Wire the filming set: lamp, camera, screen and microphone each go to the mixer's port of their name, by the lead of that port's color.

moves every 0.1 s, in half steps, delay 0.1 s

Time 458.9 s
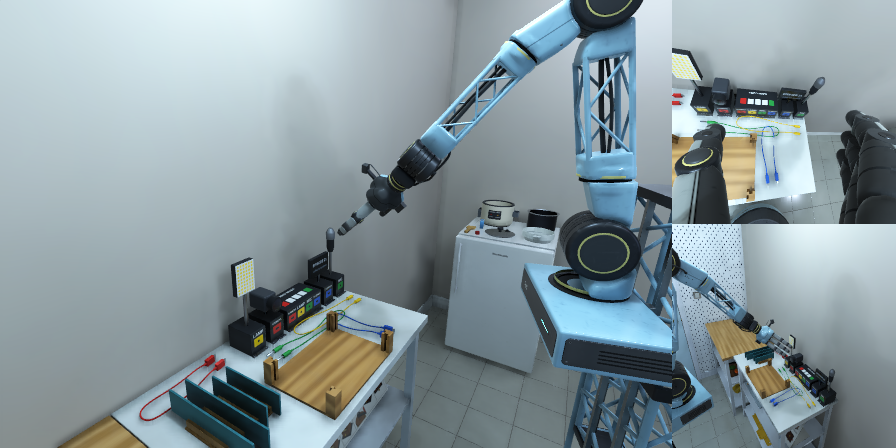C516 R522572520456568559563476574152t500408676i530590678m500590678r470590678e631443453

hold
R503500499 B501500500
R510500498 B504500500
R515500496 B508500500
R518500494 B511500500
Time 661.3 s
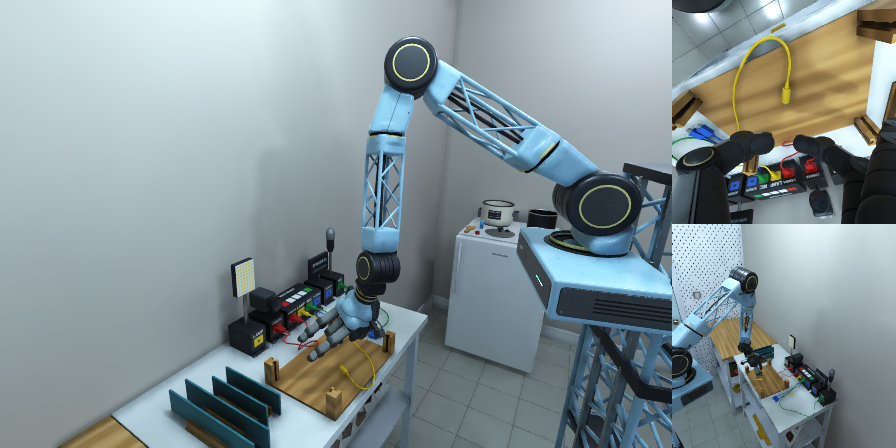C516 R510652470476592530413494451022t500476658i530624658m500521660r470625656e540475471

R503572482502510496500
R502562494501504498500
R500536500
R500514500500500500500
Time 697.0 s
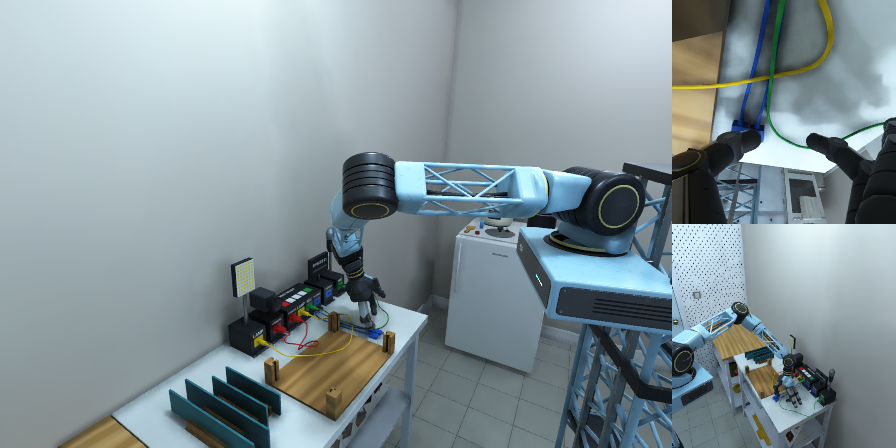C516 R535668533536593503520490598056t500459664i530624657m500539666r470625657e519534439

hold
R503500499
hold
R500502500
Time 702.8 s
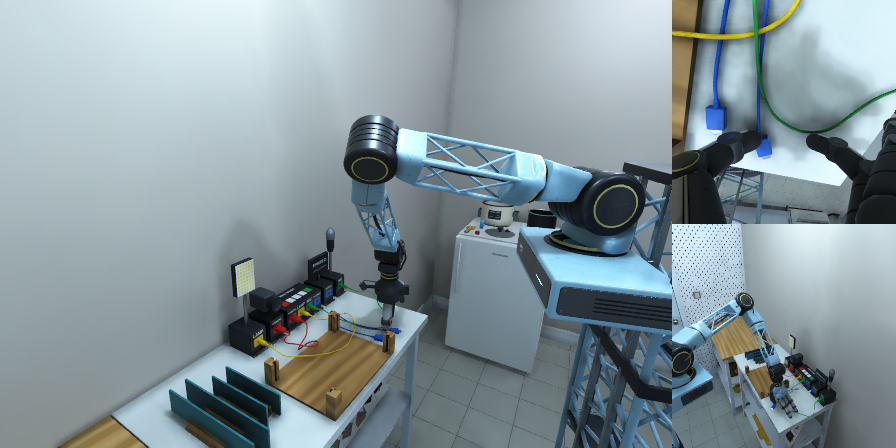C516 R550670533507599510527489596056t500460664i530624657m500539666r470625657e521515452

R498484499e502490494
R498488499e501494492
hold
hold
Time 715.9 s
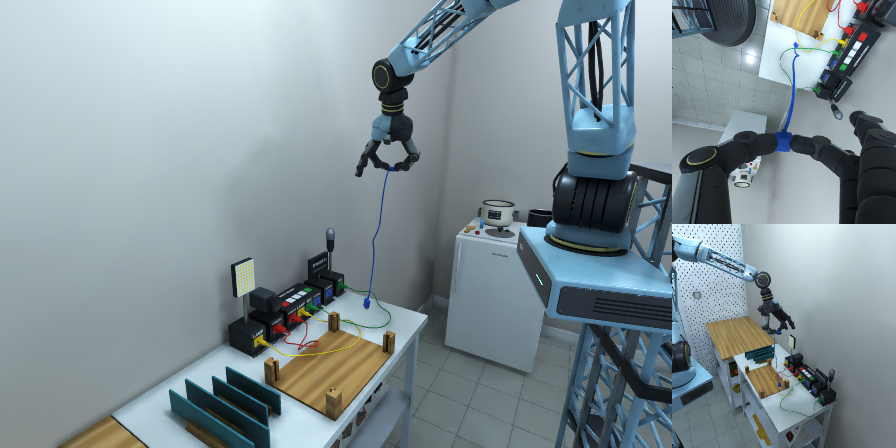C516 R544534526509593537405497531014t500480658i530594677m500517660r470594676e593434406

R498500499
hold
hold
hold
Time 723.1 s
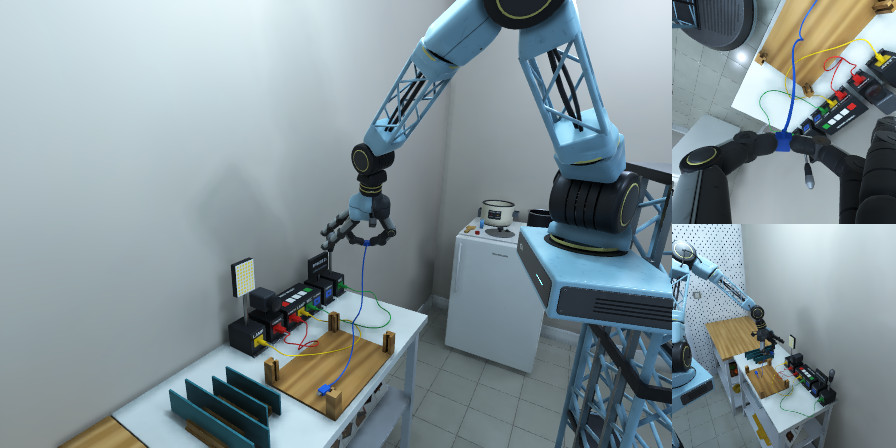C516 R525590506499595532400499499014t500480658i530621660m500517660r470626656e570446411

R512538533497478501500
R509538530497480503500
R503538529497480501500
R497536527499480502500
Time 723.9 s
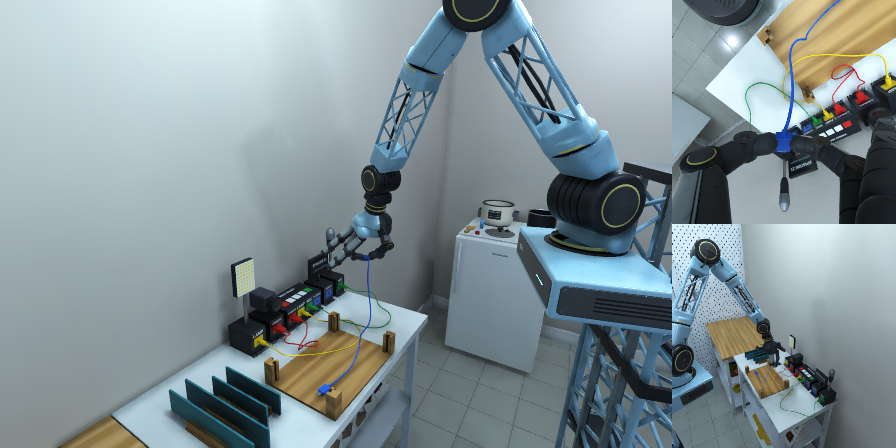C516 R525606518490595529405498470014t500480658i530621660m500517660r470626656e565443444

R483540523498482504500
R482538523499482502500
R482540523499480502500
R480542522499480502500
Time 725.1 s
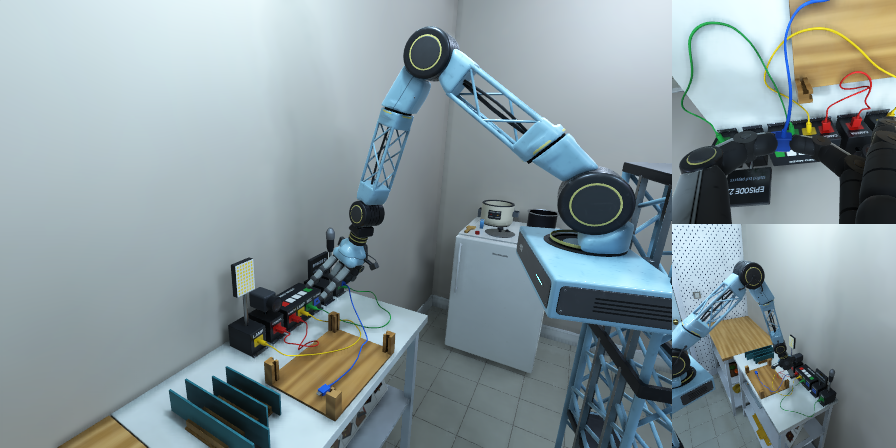C516 R504639537472594519435496424014t500480658i530621660m500517660r470626656e560465502

R441562542506470507500
R454552532504480506500
R466542524501488503500
R475534518
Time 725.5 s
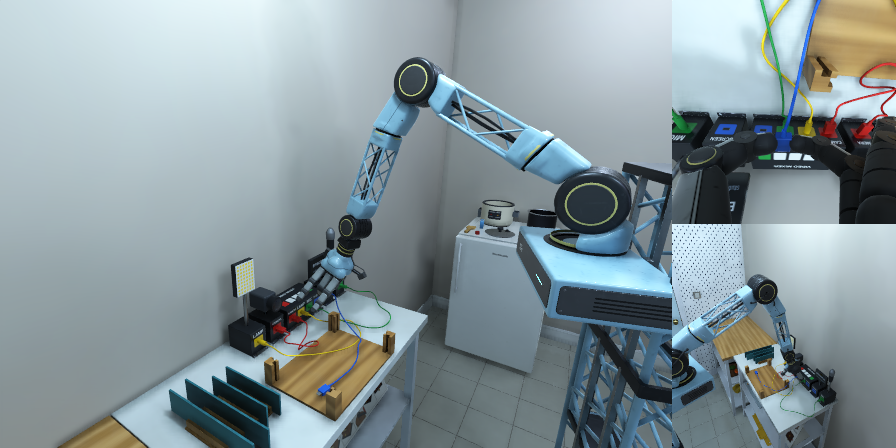C516 R493650544467593517448497415014t500480658i530621660m500517660r470626656e557478513

R479530513
R485524511501500503500
R490516509
R494508504
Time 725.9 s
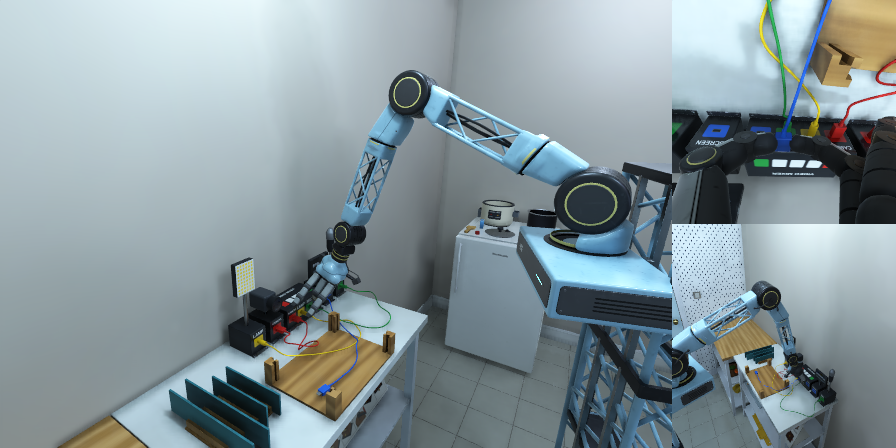C516 R490655546466592517449497414014t500480658i530621660m500517660r470626656e555484516

hold
hold
hold
R510510513
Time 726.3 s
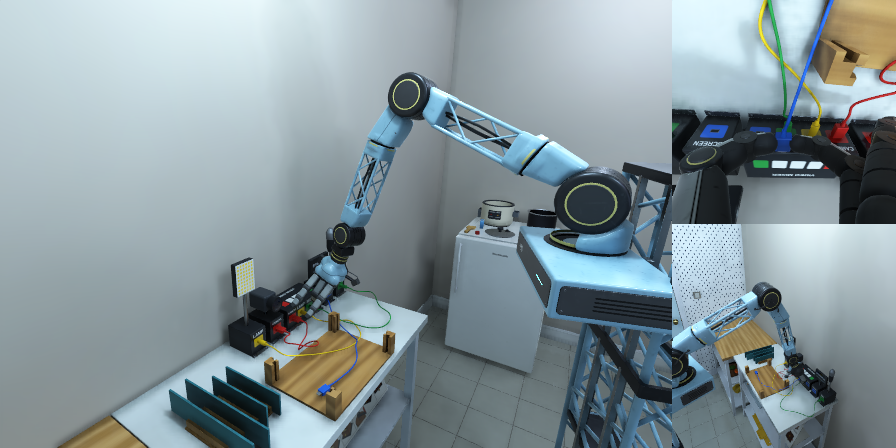C516 R489655546466592517449497414014t500480658i530621660m500517660r470626656e555485516

R518524525
R520530530
R519526528
R515522522
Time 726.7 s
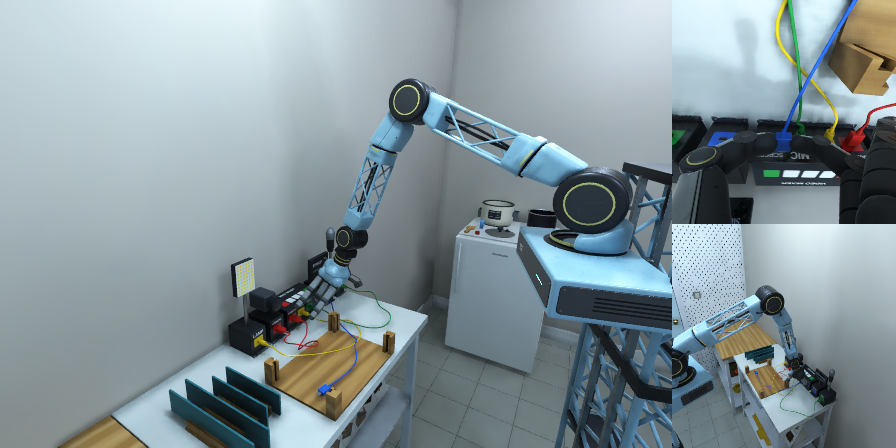C516 R493661552466592517449497414014t500480658i530621660m500517660r470626656e557489522

R511520520502502501500
R502516516
R498514510
hold
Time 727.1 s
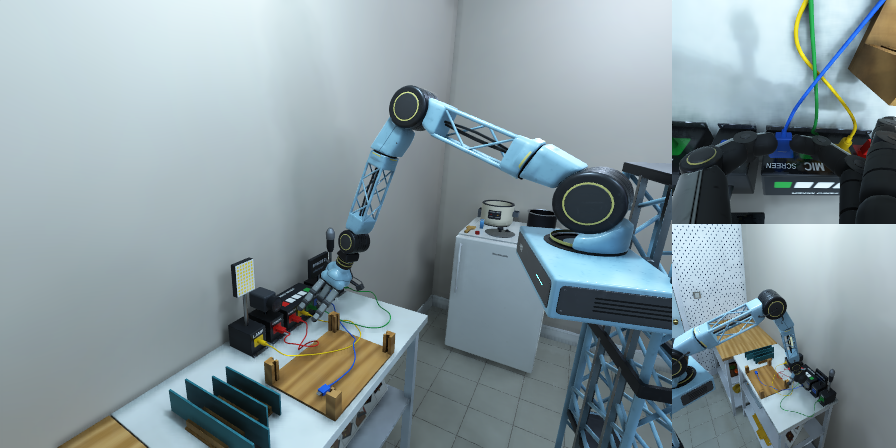C516 R494664555466592518448497415014t500480658i530621660m500517660r470626656e558493525

R499502502
hold
hold
hold
R499500502
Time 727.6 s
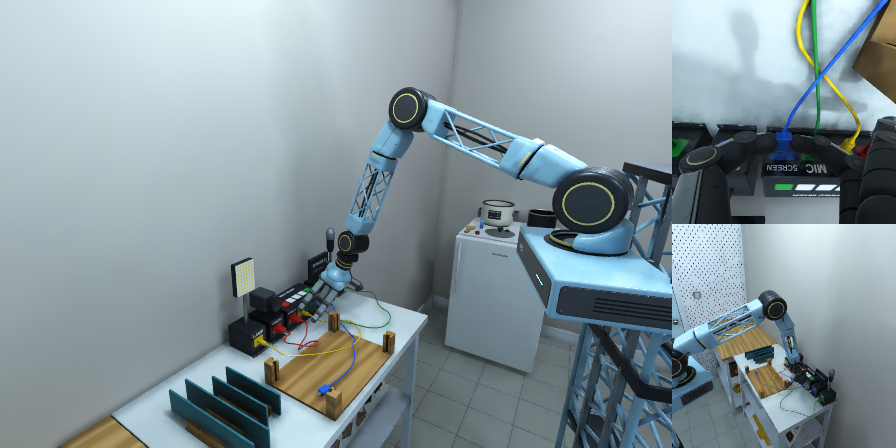C516 R493665555466592518448497415014t500480658i530621660m500517660r470626656e557493525

R497500501
R497502501
R497502503
R497502503
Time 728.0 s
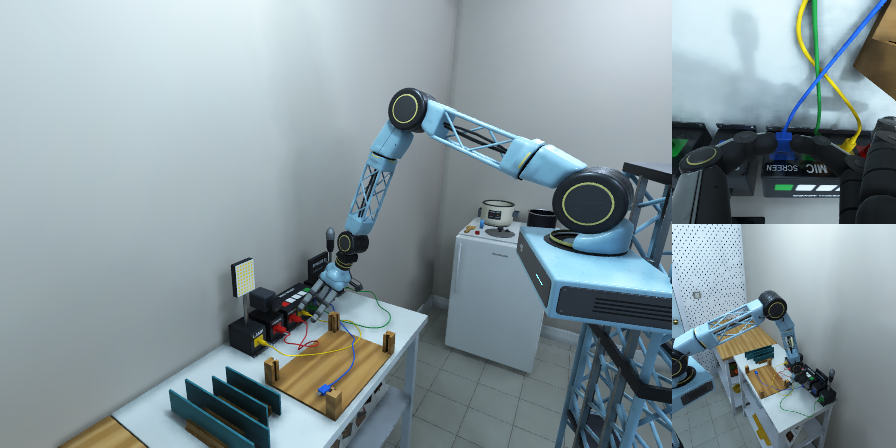C516 R493665556466592518448497415014t500480658i530621660m500517660r470626656e557494525

R497502503
R497502501
R497502501
R497502501
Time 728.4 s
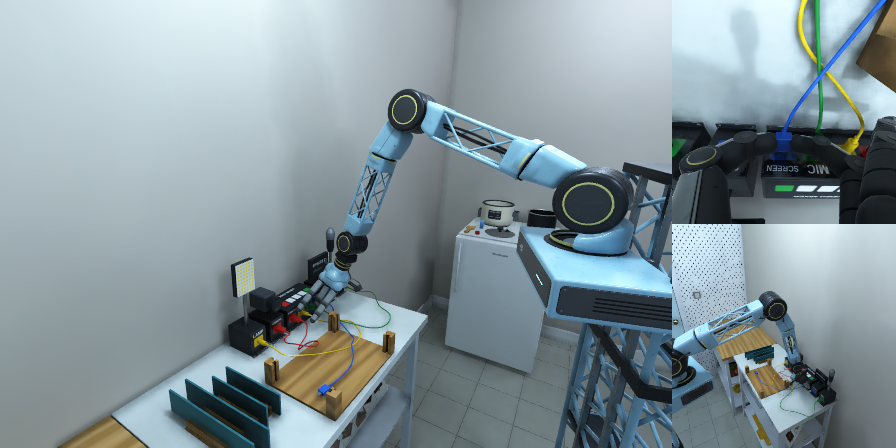C516 R492666556466592518448497415014t500480658i530621660m500517660r470626656e557495525

R497502503
hold
R497502501
R497502501
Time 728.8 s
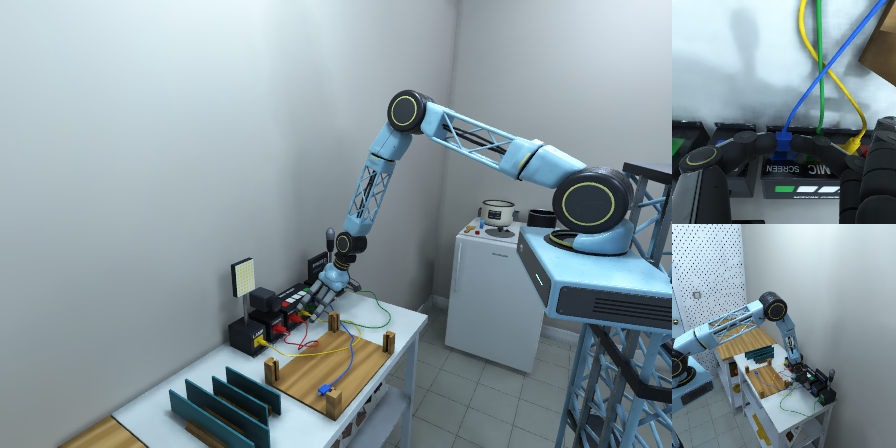C516 R492666557465592518448497415013t500480658i530621660m500517660r470626656e557495525

R497502503
R497502503
R495502502
R500500500
hold
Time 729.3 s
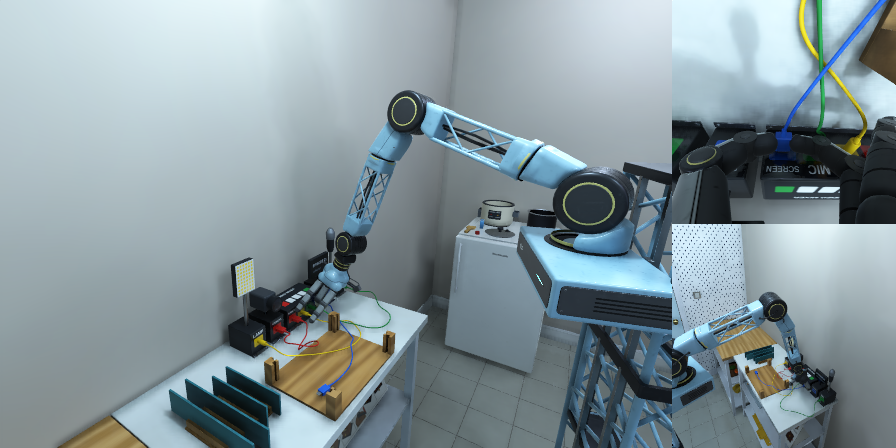C516 R491666557465592518448497415013t500480658i530621660m500517660r470626656e557495525

hold
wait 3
R498500499
R496500498
R494500498
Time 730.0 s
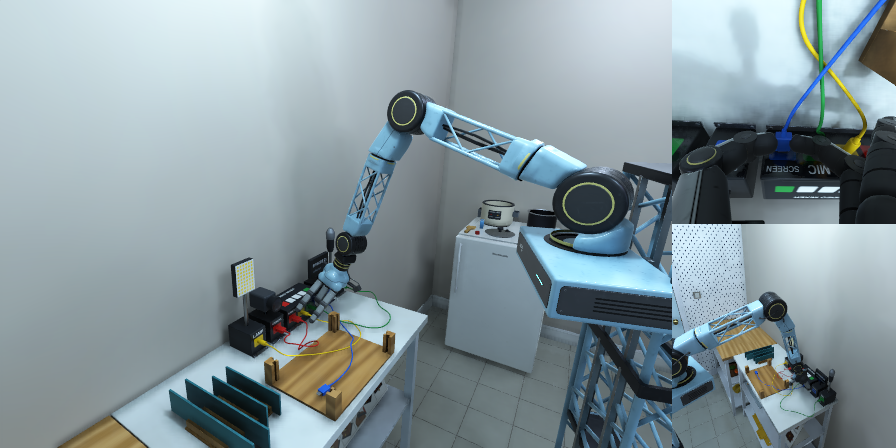C516 R492666557465592518448497415013t500480658i530621660m500517660r470626656e556495525

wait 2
R497500501
R499500502
R498500504
R500500504
R500500504
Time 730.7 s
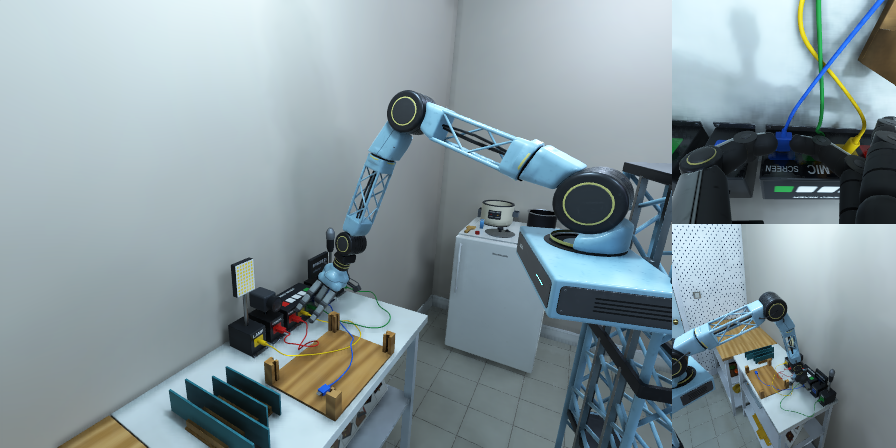C516 R491666557465592518448497415014t500480658i530621660m500517660r470626656e556495525

R501500507
hold
hold
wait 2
R498498506501500498500
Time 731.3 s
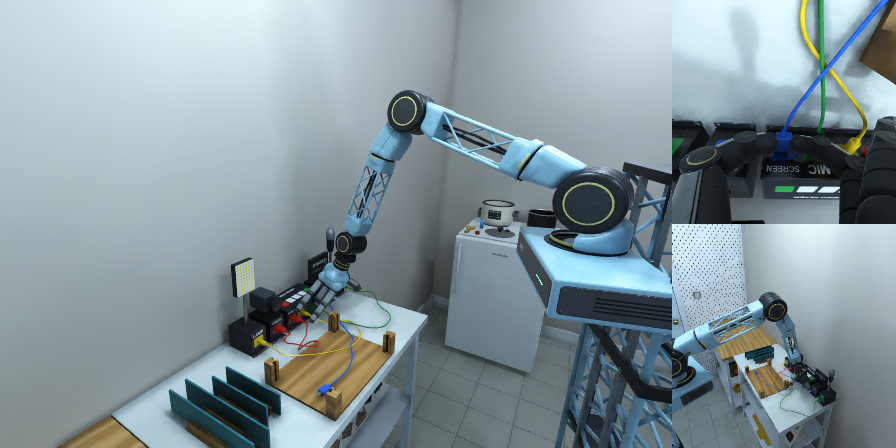C516 R491666557465592518448497414014t500480658i530621660m500517660r470626656e557495525

R495498507
hold
R494500508
R494502508
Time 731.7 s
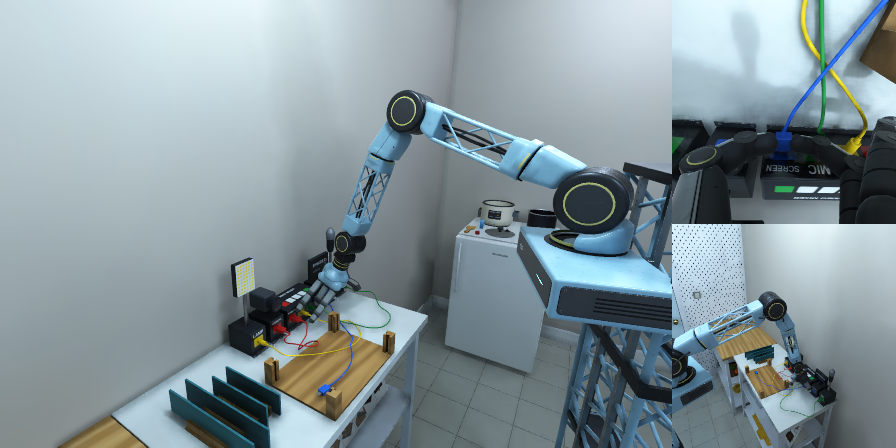C516 R491666557466593518449498414014t500480657i530621660m500517660r470626656e556495524

R494502508500500500500
R492502508
R492500509
R492498509
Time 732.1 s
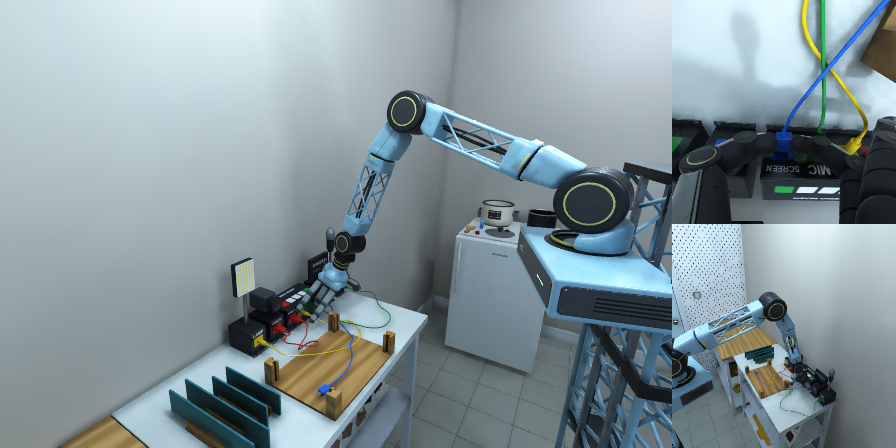C516 R491666557466593517449497414014t500480657i530621660m500517660r470626656e556496524

R492496509500500500500
R491498511
R491500511
R489504511502500501500
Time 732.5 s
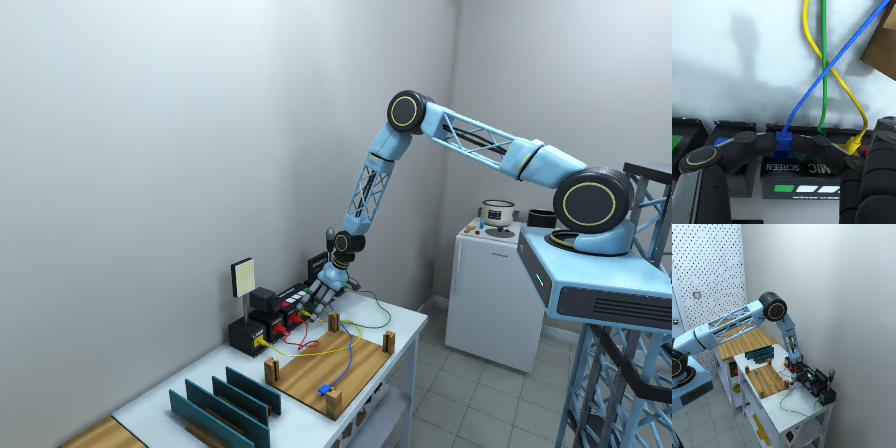C516 R491666557466593517450497414014t500480657i530621660m500517660r470626656e556496525

hold
hold
R489502511
hold
hold
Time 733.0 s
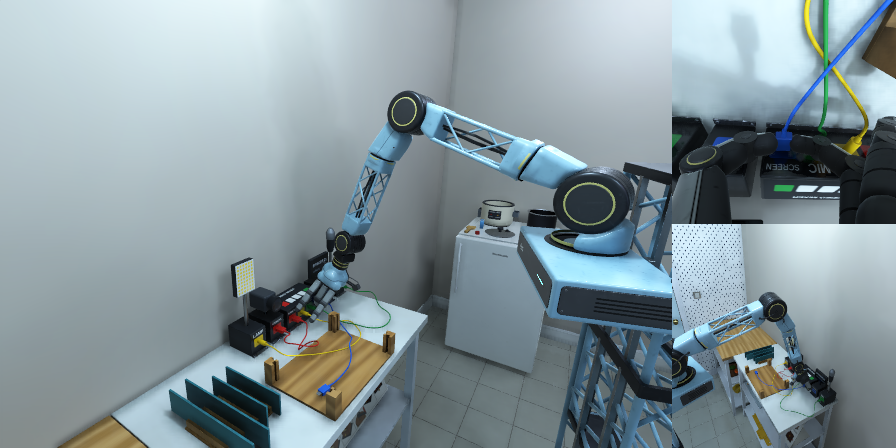C516 R491666557466593517450497413014t500480657i530621660m500517660r470626656e556496525

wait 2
R489500511
R487500510500500500500
R487502510
R487504510i500507494
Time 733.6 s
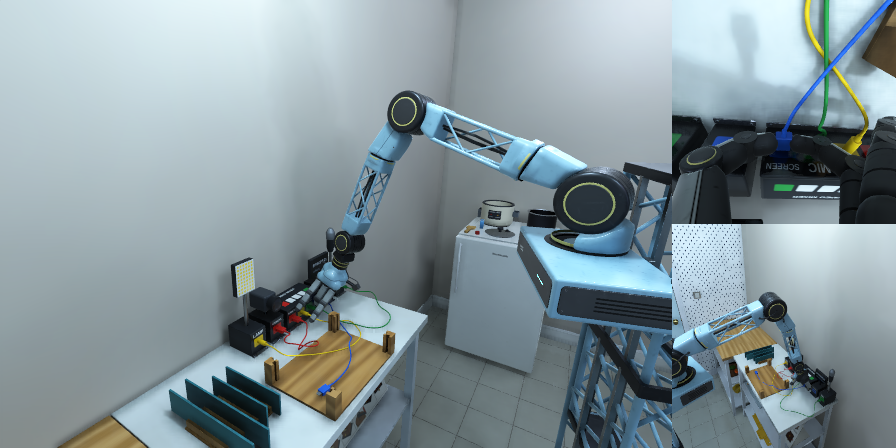C516 R491666557466593516451497413014t500480657i530621660m500517660r470626656e557496525

R486504512r500500499
R486506512
R485504511502500501500i500502497r500501499
R484502513
